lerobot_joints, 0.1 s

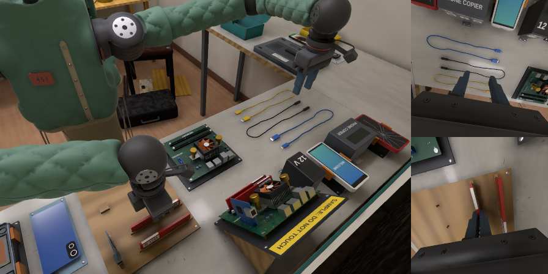R joints 102 12 -100 99 -79 80 -17, 675 180 27, 0 0 -100, 98 22 0, 4. L joints 52 100 -36 111 102 -102 28, 519 690 170, 0 0 -100, 22 -98 0, 44. Torso joints 510. Camera 975 165 583, -64 29 -71, 39 92 3
{"right_j1.pos": 102.5, "right_j2.pos": 11.6, "right_j3.pos": -99.9, "right_j4.pos": 99.5, "right_j5.pos": -79.2, "right_j6.pos": 80.4, "right_j7.pos": -16.8, "right_grip.pos": 4, "left_j1.pos": 51.5, "left_j2.pos": 99.9, "left_j3.pos": -36.2, "left_j4.pos": 111.2, "left_j5.pos": 101.5, "left_j6.pos": -102.0, "left_j7.pos": 28.1, "left_grip.pos": 40, "t1.pos": 510.0}

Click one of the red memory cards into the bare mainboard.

{"right_j1.pos": 102.7, "right_j2.pos": 11.7, "right_j3.pos": -99.7, "right_j4.pos": 99.4, "right_j5.pos": -78.9, "right_j6.pos": 80.7, "right_j7.pos": -16.8, "right_grip.pos": 0, "left_j1.pos": 51.5, "left_j2.pos": 100.0, "left_j3.pos": -36.2, "left_j4.pos": 111.2, "left_j5.pos": 101.5, "left_j6.pos": -102.0, "left_j7.pos": 28.1, "left_grip.pos": 40, "t1.pos": 510.2}
